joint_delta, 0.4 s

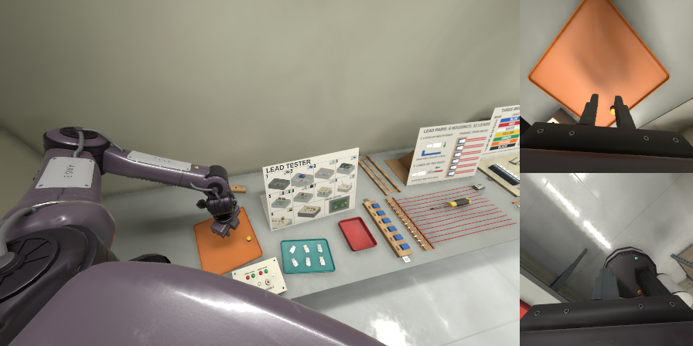R joints 66 131 -109 133 -50 -12 2, 129 -447 157, 1 0 -100, -99 12 -1, 0. L joints 77 58 -113 119 -63 -22 51, 328 227 96, 0 0 -100, 99 -12 0, 26. Torso joints 829. Base. Head 20 50. Camera 124 28 755, 60 22 -77, 34 -94 0

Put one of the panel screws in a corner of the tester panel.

R500500500499500501499500 L500500500501500499501500 B502513478
